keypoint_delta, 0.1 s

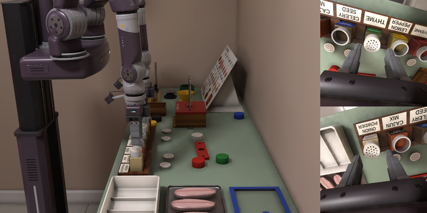R -92 505 1238, 0 100 0, 8 0 100, 50. L -81 507 1458, 0 100 0, 1 0 100, 50. Base. Camera 649, -1 31 95, 100 3 0

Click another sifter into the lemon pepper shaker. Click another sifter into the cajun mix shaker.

R519497514499499494498500506 L516497517500499506499499494 B500500500
